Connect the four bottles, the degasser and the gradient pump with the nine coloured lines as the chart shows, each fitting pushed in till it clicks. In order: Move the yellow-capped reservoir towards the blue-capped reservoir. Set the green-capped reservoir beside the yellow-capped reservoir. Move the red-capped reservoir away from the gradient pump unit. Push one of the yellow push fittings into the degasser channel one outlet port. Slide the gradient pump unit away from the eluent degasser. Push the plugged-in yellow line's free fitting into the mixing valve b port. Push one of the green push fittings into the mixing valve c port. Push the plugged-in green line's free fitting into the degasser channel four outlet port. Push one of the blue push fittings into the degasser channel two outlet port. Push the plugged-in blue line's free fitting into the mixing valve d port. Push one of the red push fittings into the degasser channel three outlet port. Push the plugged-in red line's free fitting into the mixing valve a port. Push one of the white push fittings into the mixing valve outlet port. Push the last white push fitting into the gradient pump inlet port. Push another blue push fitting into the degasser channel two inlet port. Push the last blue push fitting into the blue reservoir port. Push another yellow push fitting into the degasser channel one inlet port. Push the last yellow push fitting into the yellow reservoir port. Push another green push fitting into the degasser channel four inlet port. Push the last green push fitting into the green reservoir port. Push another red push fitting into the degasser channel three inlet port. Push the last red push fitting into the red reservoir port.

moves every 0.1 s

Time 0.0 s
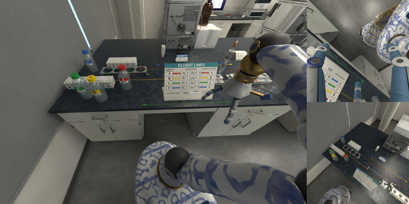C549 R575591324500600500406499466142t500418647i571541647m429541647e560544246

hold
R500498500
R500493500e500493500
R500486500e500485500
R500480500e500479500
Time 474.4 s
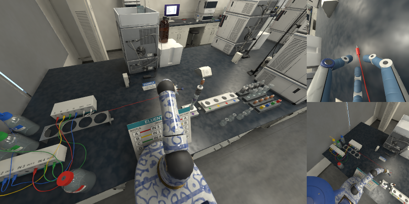C549 R555685451543564563463576447030t500477646i520512647m480511646e514590352

hold
hold
hold
R505501509
R510502518
R514505526500499500500
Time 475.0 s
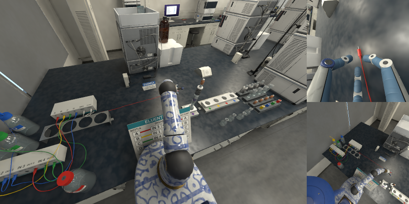C549 R557685455543564563464576447030t500477646i520512647m480511646e518593353

R516508530500498499500
R514513523500498500500
R510518513501498500500
R504516506501498500500
R501513503
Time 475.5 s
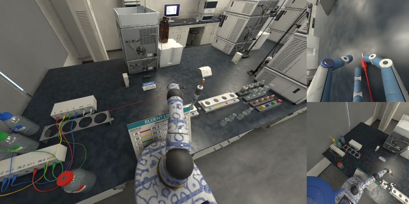C549 R562693464542565564466576445030t500477646i520512647m480511646e529608356

R501509502
R500506501
hold
R500503500m499502501
Ri500503500m499503501
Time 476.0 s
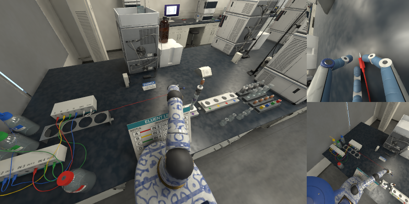C549 R562695465541564565466577446028t500477646i519509646m481509646e529611356

Rt500502500i497501500m501502501
R500503500t500503499i496500499m503500499
Rt500511495i485494493m514494494
Rt500520490i475488485m525488485
Rt500521489i474487483m526487483
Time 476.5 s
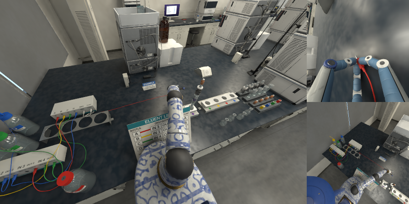C549 R562696465541564565466577445008t500488642i511504642m489504642e529611356

Rt500511495i482492489m517493489
Rt500506497i481493488m518494489
R500500500t500506497i480493487m519494488
R500501500t500507496i479492486m520493487
Rt500508495m521493486
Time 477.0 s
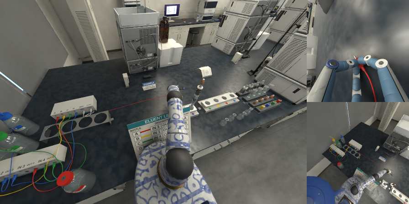C549 R562696465541564565466577445002t500494640i510502642m489501642e529612356

R500501500t500509495i478491484m522492485
Ri477491483m523492484
Rt500510494i476490483
R500501500i475490481m524491482
Rt500511493m525490482
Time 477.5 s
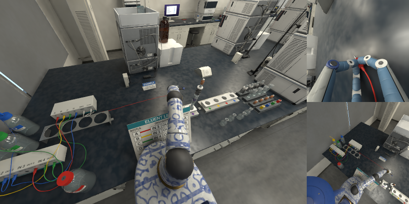C549 R562696465541564565466577446002t500494640i510502642m489501642e529612356

R500502500t500512492i474489479m526490480
Ri473489479
Rt500513491i472489478m527490479
Rt500514491i472488477m528489478
Rt500515490i471488476m529489477
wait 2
R501499500t500512492i474489479m525489480
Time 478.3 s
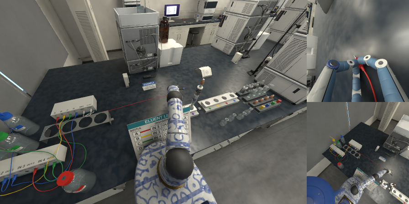C549 R562696465541564565466577446002t500494640i510501642m490501642e529612356

R501498500t500501499i486496492m513496492
R501498500t500488505i503505502m496506502
Rt500483507i510509504m490509504
Ri511511505m488511505
R499500499i511511504m490511504
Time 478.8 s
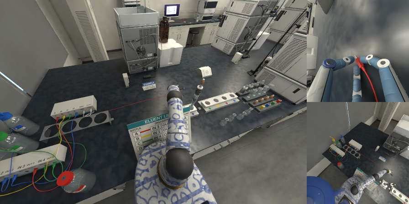C549 R563695465541564565466577446021t500480646i516507645m483506645e529611356

R498499498i507507503
R498498496i505507502m495508502
R498500496i504507502
R497503496t500503500i498502501m501503502
R497504497t500504500i496499500m504500501
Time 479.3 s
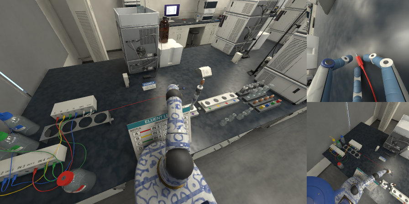C549 R562694464541564565466577446031t500478647i521511647m478511646e527609356

R498505498i495499500m505499500
Rt500504499i494499498m505500498
Rt500501500i498502500m503502500
Rt500503500i497501500m503502500
R500502500t500502499i497501499m503501500
